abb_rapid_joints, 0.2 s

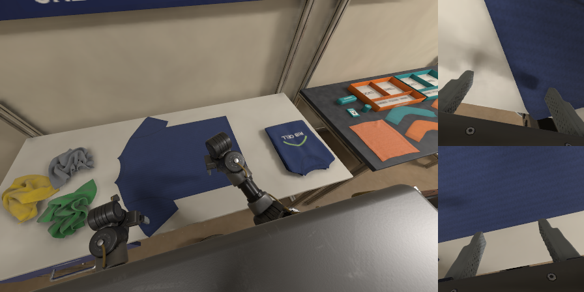R joints 12 -5 -23 103 0 -115 24, 447 -98 939, 2 0 -100, 0 -100 0, 73. L joints -12 -2 10 114 1 -100 -11, 329 307 849, 3 0 -100, 0 -100 0, 99. Torso joints 916. Base. Head -14 54. Camera 121 -18 1601, 57 -14 -81, -25 -97 0
T_ROB_R: MoveAbsJ [11.9,-4.9,-22.9,103.3,-0.4,-114.9,23.8], vmax, fine, tool0;
T_ROB_R: g_MoveTo 73.1;
T_ROB_L: MoveAbsJ [-12.4,-2.2,9.8,114.4,0.9,-100.1,-11.1], vmax, fine, tool0;
T_ROB_L: g_MoveTo 99.0;
Set_torso [915.5];
Set_base [0.0,0.0,0.0];
Set_head [-14.3,54.3];

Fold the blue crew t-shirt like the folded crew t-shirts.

T_ROB_R: MoveAbsJ [11.1,-6.1,-20.2,103.4,-5.2,-115.0,25.7], vmax, fine, tool0;
T_ROB_R: g_MoveTo 52.7;
T_ROB_L: MoveAbsJ [-12.5,-2.4,10.1,114.4,1.1,-99.9,-11.2], vmax, fine, tool0;
T_ROB_L: g_MoveTo 61.6;
Set_base [0.1,0.0,0.0];
